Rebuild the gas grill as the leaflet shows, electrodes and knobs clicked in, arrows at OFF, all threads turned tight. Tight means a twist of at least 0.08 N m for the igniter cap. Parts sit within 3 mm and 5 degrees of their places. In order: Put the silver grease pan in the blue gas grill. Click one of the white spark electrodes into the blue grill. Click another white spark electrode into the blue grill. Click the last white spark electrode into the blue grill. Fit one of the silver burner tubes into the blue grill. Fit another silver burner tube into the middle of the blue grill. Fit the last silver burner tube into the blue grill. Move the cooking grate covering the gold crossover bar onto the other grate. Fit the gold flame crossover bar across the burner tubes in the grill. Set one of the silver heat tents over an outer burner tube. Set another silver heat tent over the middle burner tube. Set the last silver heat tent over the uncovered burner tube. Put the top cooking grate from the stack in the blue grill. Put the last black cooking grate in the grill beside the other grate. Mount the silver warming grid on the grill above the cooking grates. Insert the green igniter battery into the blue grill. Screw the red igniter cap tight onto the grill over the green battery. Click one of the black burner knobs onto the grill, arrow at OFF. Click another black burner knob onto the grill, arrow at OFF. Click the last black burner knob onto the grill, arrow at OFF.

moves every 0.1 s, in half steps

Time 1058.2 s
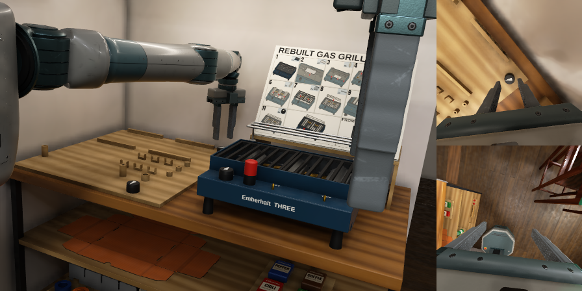C516 R532524338500600500471500404128e460472295 L509595623500600500584500554048e485523541

hold
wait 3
L497514500
L497534500
L497550500
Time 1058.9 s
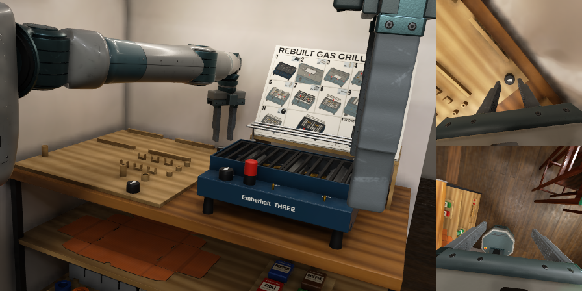C516 R532524338500600500471500404128e460472295 L509597623500600500584500554048e484524542

L499554499501498499500
L499546499
L499534496
L497518497500500500500
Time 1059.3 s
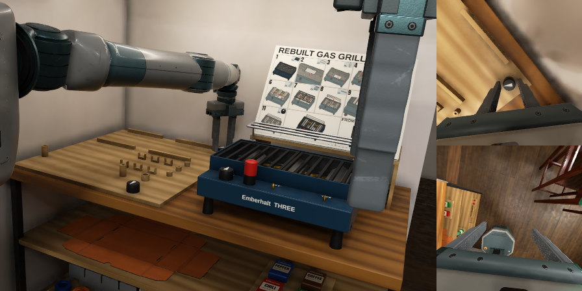C516 R532524338500600500471500404128e460472295 L509606623500600500584500555048e483529542

hold
hold
L497498497500500500460
L497498497500500500460
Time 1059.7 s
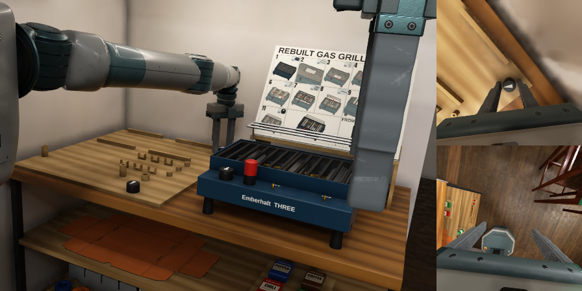C516 R532524338500600500471500404128e460472295 L509607623500600500584500555035e483530543

L497496497500500500465
hold
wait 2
L497476497500504500500
L499454496500510500500
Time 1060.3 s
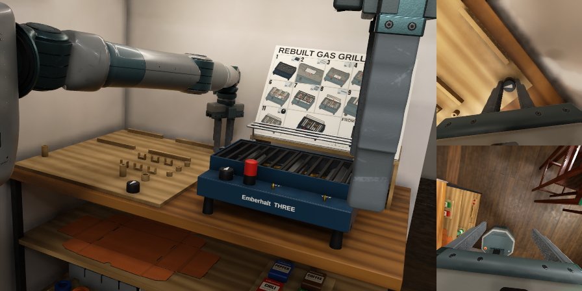C516 R532524338500600500471500404128e460472295 L509607623500600500584500554034e483529543

L497424489500520500500
L497402480500532500500e535458470
L496392467500540500500
L497394455500544500500
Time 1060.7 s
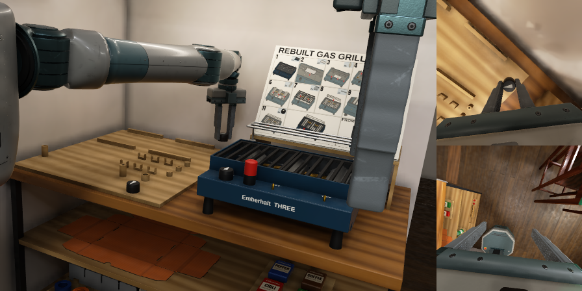C516 R532524338500600500471500404128e460472295 L509592621500600500592500540034e489522538

L497404441500544500500
L495416428500546500500
L497430418501546501500
L497442412500546503500
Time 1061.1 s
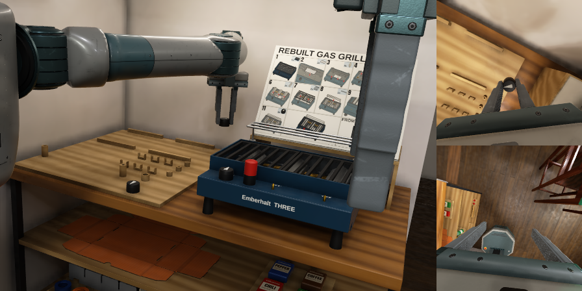C516 R532524338500600500471500404128e460472295 L509577610501600501599499514034e500514525

L498454408500546503500
L498464405497546503500
L498472405499546501500
L498480405499546501500
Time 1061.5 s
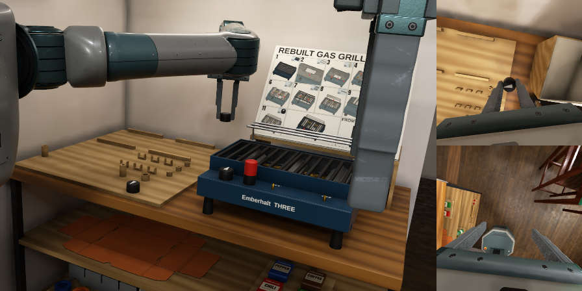C516 R532524338500600500471500404128e460472295 L509570594501600501599500486034e509511509

L501486405499546501500e538506414
L504490405497546503500
L505494407497546503500
L507498408499546501500
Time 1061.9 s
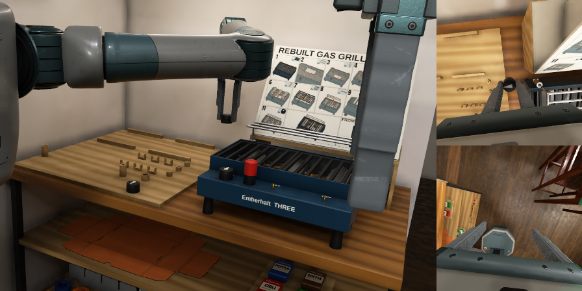C516 R532524338500600500471500404128e460472295 L510568578500600501591500460034e515512494

L507498408499546501500
L508498409499546501500
L509498411499546501500
L511498412499544501500
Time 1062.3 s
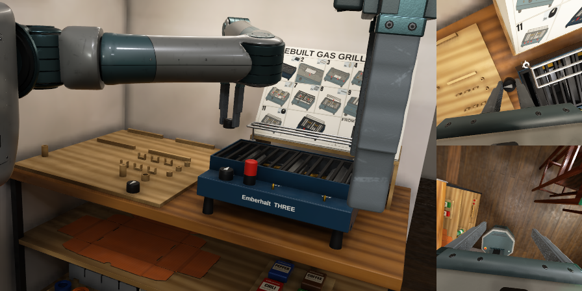C516 R532524338500600500471500404128e460472295 L512569562500600501577500436034e519512478

L514498412499544501500
L517498412500544500500
L518498411500546500500
L518498411500546500500
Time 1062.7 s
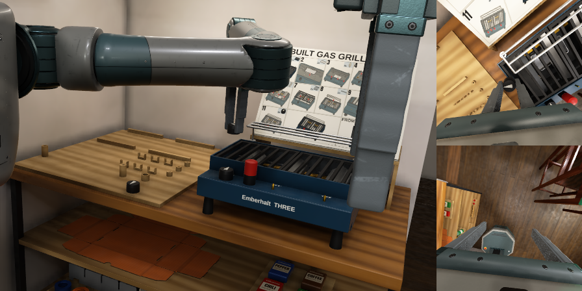C516 R532524338500600500471500404128e460472295 L515569547500600501557501418034e520512463

L521498411499546501500
L524498411499544501500
L526498411499544501500
L528498409499546501500e488512412
